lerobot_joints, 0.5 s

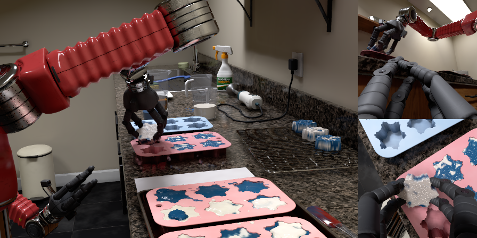R joints -55 136 59 120 -96 57 -31, 522 -155 974, 38 15 -91, 31 -95 -2, 37, tips 18 -26 147, 18 27 147, -18 29 146, -18 -28 146. L joints 38 25 -93 83 -147 -71 -85, 353 -64 861, 14 -72 68, -98 -19 0, 0, tips 18 -26 137, 18 -33 157, -18 -9 156, -18 9 156. Torso joints 391. Camera -421 -968 1293, 78 58 -23, 59 -81 -4
{"right_j1.pos": -55.1, "right_j2.pos": 136.0, "right_j3.pos": 59.5, "right_j4.pos": 119.8, "right_j5.pos": -95.8, "right_j6.pos": 57.3, "right_j7.pos": -31.4, "right_grip.pos": 29, "right_thumb_x.pos": 18.1, "right_thumb_y.pos": -25.7, "right_thumb_z.pos": 146.6, "right_index_x.pos": 18.4, "right_index_y.pos": 27.1, "right_index_z.pos": 146.6, "right_middle_x.pos": -18.4, "right_middle_y.pos": 29.0, "right_middle_z.pos": 145.8, "right_ring_x.pos": -18.4, "right_ring_y.pos": -27.6, "right_ring_z.pos": 146.0, "left_j1.pos": 38.0, "left_j2.pos": 25.1, "left_j3.pos": -92.9, "left_j4.pos": 82.8, "left_j5.pos": -147.4, "left_j6.pos": -71.3, "left_j7.pos": -84.6, "left_grip.pos": 0, "left_thumb_x.pos": 18.2, "left_thumb_y.pos": -26.1, "left_thumb_z.pos": 136.8, "left_index_x.pos": 18.4, "left_index_y.pos": -32.9, "left_index_z.pos": 156.5, "left_middle_x.pos": -18.4, "left_middle_y.pos": -9.3, "left_middle_z.pos": 155.6, "left_ring_x.pos": -18.4, "left_ring_y.pos": 9.3, "left_ring_z.pos": 155.6, "t1.pos": 391.0}

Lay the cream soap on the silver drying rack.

{"right_j1.pos": -51.5, "right_j2.pos": 136.4, "right_j3.pos": 61.1, "right_j4.pos": 117.7, "right_j5.pos": -89.7, "right_j6.pos": 59.6, "right_j7.pos": -35.1, "right_grip.pos": 17, "right_thumb_x.pos": 18.1, "right_thumb_y.pos": -13.7, "right_thumb_z.pos": 142.6, "right_index_x.pos": 18.4, "right_index_y.pos": 8.1, "right_index_z.pos": 140.6, "right_middle_x.pos": -18.4, "right_middle_y.pos": 19.0, "right_middle_z.pos": 143.8, "right_ring_x.pos": -18.4, "right_ring_y.pos": -14.6, "right_ring_z.pos": 142.9, "left_j1.pos": 38.0, "left_j2.pos": 25.1, "left_j3.pos": -92.9, "left_j4.pos": 82.7, "left_j5.pos": -147.4, "left_j6.pos": -71.3, "left_j7.pos": -84.6, "left_grip.pos": 0, "left_thumb_x.pos": 18.2, "left_thumb_y.pos": -33.1, "left_thumb_z.pos": 129.7, "left_index_x.pos": 18.4, "left_index_y.pos": -18.5, "left_index_z.pos": 154.4, "left_middle_x.pos": -18.4, "left_middle_y.pos": -8.6, "left_middle_z.pos": 155.5, "left_ring_x.pos": -18.4, "left_ring_y.pos": 8.7, "left_ring_z.pos": 155.4, "t1.pos": 391.1}
